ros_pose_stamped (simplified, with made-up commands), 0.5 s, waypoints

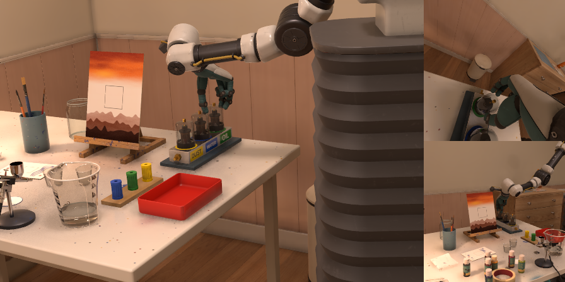R 390 -523 841, 0 0 -100, -68 -74 0, 49, tips 15 15 124, 24 79 125, 6 78 125, -10 40 66, -21 39 59. Base. Camera 205 1306 1338, 10 -95 -31, -99 -9 -6
pose: {position: {x: 0.3896, y: -0.5233, z: 0.8408}, orientation: {x: 0.932, y: -0.363, z: 0.003, w: 0.000}}
gripper: {position: 0.0487}
thumb: {thumb_x: 0.0149, thumb_y: 0.0147, thumb_z: 0.1245}
index: {index_x: 0.0240, index_y: 0.0786, index_z: 0.1252}
middle: {middle_x: 0.0059, middle_y: 0.0783, middle_z: 0.1252}
ring: {ring_x: -0.0098, ring_y: 0.0405, ring_z: 0.0656}
little: {little_x: -0.0212, little_y: 0.0393, little_z: 0.0593}
base: {forward: 0.0000, left: 0.0000, turn_left: 0.000}

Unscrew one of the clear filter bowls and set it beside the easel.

pose: {position: {x: 0.3902, y: -0.5242, z: 0.8401}, orientation: {x: 0.995, y: -0.102, z: 0.001, w: -0.001}}
gripper: {position: 0.0271}
thumb: {thumb_x: 0.0151, thumb_y: 0.0220, thumb_z: 0.1241}
index: {index_x: 0.0230, index_y: 0.0736, index_z: 0.1253}
middle: {middle_x: 0.0060, middle_y: 0.0733, middle_z: 0.1251}
ring: {ring_x: -0.0099, ring_y: 0.0404, ring_z: 0.0655}
little: {little_x: -0.0209, little_y: 0.0392, little_z: 0.0593}
base: {forward: -0.0001, left: -0.0004, turn_left: 0.000}
